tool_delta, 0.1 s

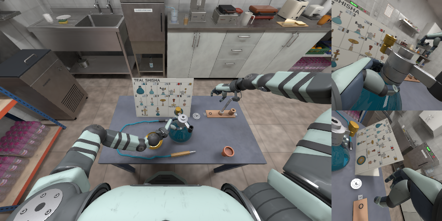R 304 502 444, 0 100 0, -68 0 74, 30, tips 12 10 104, 13 69 105, 5 36 62, -8 34 55. L 97 612 326, 97 22 9, 9 0 -100, 50, tips 14 -11 104, 18 -71 106, 4 -76 105, -10 -85 102. Base. Head 0 55. Camera 1459, 0 82 57, 100 0 0

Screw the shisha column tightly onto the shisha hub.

R453476506500500504501t500500500i500500500m500500500r500500499 L499500500500500500485t499473494i500516498m500510499r500505501 B500500500
